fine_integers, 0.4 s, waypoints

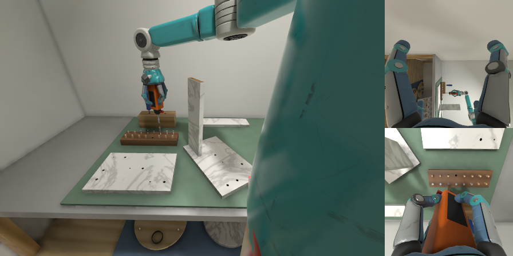R 543 -488 199, 0 -1 -100, 97 -25 1, 36, tips 0 -25 122, 24 0 122, 0 25 122, -26 0 122. L 396 498 154, 85 -52 0, 37 60 71, 126, tips 0 86 115, 86 0 114, 0 -86 115, -86 0 115. Base. Head -59 30. Camera 121 -77 400, 45 -74 -50, -86 -52 0
54305,-48757,19942,24816,19143,5,3647,0,-2507,12188,2366,0,12196,0,2479,12161,-2633,0,12175,39605,49754,15420,9819,12364,1926,12610,0,8565,11513,8594,0,11448,0,-8639,11480,-8617,0,11469,0,0,0,-10279,5226

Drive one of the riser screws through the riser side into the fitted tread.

54164,-48817,19121,24864,19176,-73,2170,0,1096,9585,-2227,300,7903,100,-2219,7568,2071,300,7883,39690,49683,15433,9828,12375,1925,12610,0,8585,11473,8682,0,11388,0,-8634,11449,-8658,0,11421,-11,0,2,-10255,5226
